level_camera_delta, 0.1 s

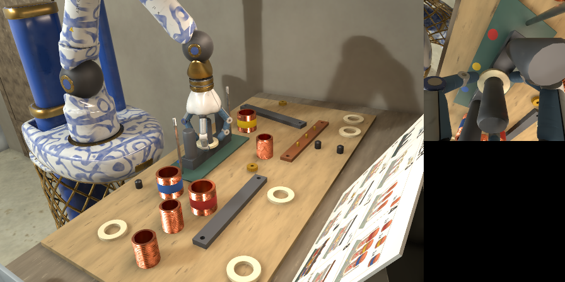R -49 441 852, 0 100 0, 82 0 -57, 59, tips 0 -38 140, 32 18 139, -32 19 139. Base. Camera 498, -4 46 89, 100 9 0

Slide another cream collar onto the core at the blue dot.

R500474500500500500501t500500501i500500500m500500500 B500500500
